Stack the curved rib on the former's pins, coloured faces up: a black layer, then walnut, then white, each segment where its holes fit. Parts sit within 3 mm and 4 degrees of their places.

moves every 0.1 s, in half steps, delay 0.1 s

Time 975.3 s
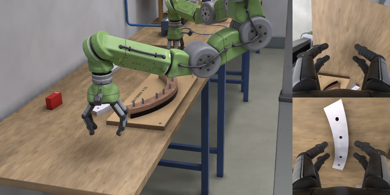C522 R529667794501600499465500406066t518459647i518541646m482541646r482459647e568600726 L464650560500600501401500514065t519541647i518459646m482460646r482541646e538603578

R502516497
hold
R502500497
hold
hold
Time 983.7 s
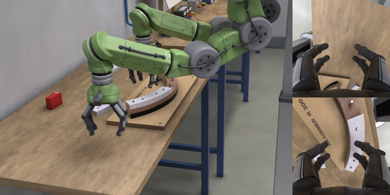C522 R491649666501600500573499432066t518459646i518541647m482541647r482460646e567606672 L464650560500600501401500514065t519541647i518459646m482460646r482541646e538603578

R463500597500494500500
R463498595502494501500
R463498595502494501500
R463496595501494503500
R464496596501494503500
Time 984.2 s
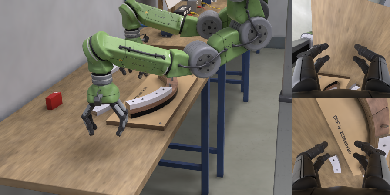C522 R481650693502600500577498436066t518459646i518541647m482541647r482459646e557602681 L464650560500600501401500514065t519541647i518459646m482460646r482541646e538603578

R465496594502494501500
R467496592502494501500
R467496592
R467498592501496503500
R468498586502494504500
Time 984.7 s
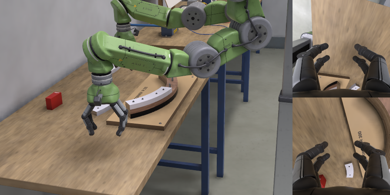C522 R471649718502600499580498440066t518459646i518541647m482541647r482459646e545595693 L464650560500600501401500514065t519541647i518459646m482460646r482541646e538603578

R478498566
R486498545502498501500
R493498526502498501500
R497498512
hold
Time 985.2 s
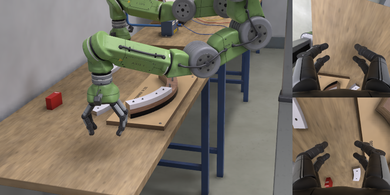C522 R466649732502600500582499443066t518459646i518541647m482541647r482459646e537589702 L464650560500600501401500514065t519541647i518459646m482460646r482541646e538603578

R502498501
hold
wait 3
R504498498
R502498497
hold
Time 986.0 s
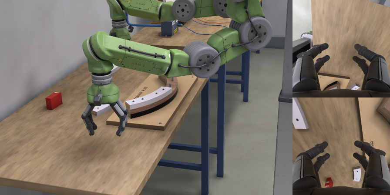C522 R466649732501600501582499442066t518459646i518541647m482541647r482459646e537589702 L464650560500600501401500514065t519541647i518459646m482460646r482541646e538603578

R503498499
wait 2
B500498501
B502490504
B505479507
B508469511
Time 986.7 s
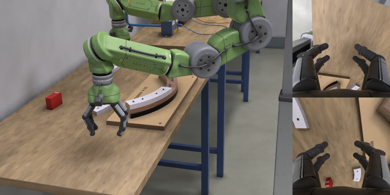C522 R465648733501600501582500443066t518459646i518541647m482541647r482459646e537589703 L465650560500600502401500513065t519541647i518459646m482460646r482541646e538603579

B511460515
B514451518
B515444520
B516440521
B517439522
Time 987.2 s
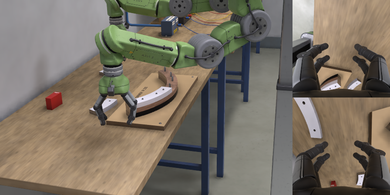C522 R461649752501600501586499448066t518459646i518541647m482541647r482459646e535589723 L472650579500600501400500507065t519541647i518459646m482460646r482541646e543603600

B517439523
B517440522
B516443521
B514448519
B512455516
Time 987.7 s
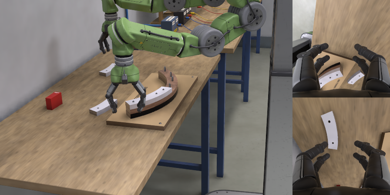C522 R454649773501600500590499456066t518459646i518541647m482541647r482459646e530589751 L479650603500600501400500499065t519541647i518459646m482460646r482541646e548603629

B510464513
B507474510
B504484506
hold
hold
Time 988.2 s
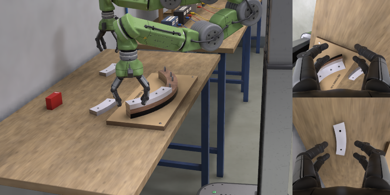C522 R450649784501600500591499459066t518459646i518541647m482541647r482459646e526589766 L481649614500600501400500495065t519541647i518459646m482460646r482541646e550603645

hold
hold
hold
hold
hold
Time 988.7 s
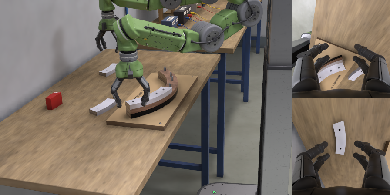C522 R450649782501600501591499459066t518459646i518541647m482541647r482459646e526589766 L481650613500600501400500495065t519541647i518459646m482460646r482541646e550603645

hold
hold
R500520493
R496542488500498500500
R495552492
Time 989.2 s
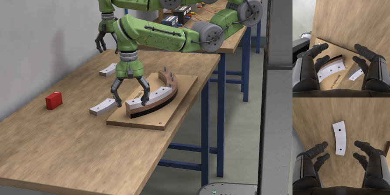C522 R450652782501600501591499459066t518459646i518541647m482541647r482459646e526589766 L481650613500600501400500495065t519541647i518459646m482460646r482541646e550603645

R498552499
R502552501
R506550501
R506548501
R507546500
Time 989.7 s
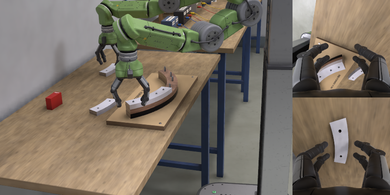C522 R449667781502600501592499460066t518459646i518541647m482541647r482459646e524593766 L481650613500600501400500495065t519541647i518459646m482460646r482541646e550603645

R504532500
R502514501
R502504501
hold
hold
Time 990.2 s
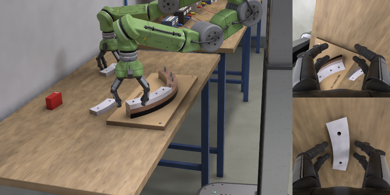C522 R449673781501600501592499460066t518459646i518541647m482541647r482459646e524594766 L481650613500600501400500495065t519541647i518459646m482460646r482541646e550603645

hold
Rt500506500i500494500m500494500r500506500
R503500499t500511500i500489500m500489500r500511500
R503502499t500512500i500488500m500488500r500512500
Rt500512500i500488500m500488500r500512500
R502500501t500502500i500496499m500496499r500504500
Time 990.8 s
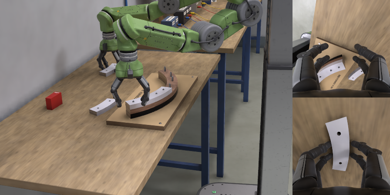C522 R449673781501600501592499460045t518470646i518531647m482531647r482469646e524594766 L481650613500600501400500495065t519541647i518459646m482460646r482541646e550603645

R503498502t500512497i500481495m500481495r500519495
R503484502t500522492i500466486m500467487r500532487
R504462500t500528488i500460482m500461482r500539482
R508430495
R516410486t500527489i500462483m500463483
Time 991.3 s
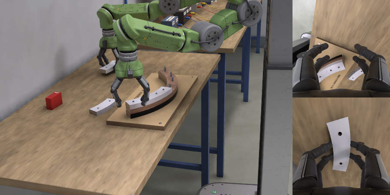C522 R450668781501600501592499460037t518474646i518527646m482527646r482473646e524594766 L481650613500600501400500495065t519541647i518459646m482460646r482541646e550603645

R533406462500498500500
R554420435500494500500
R570450414499492497500
R577476402499492497500
R581494395499492497500
